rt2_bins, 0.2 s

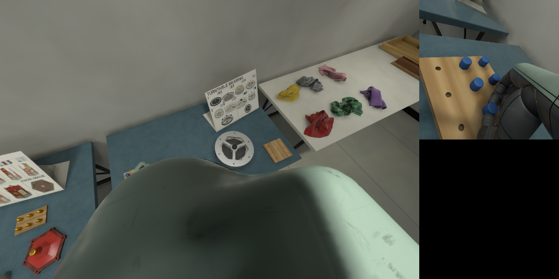R 450 217 792, 0 0 -100, 86 51 0, 6, tips 22 37 128, 24 72 130, 8 52 85, -13 48 76. Base. Camera 86 -30 1678, 41 -22 -89, -47 -88 0

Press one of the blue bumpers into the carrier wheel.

0 128 127 140 128 128 128 255 128 125 129 128 130 130 128 128 126 128 128 127 128 128 128
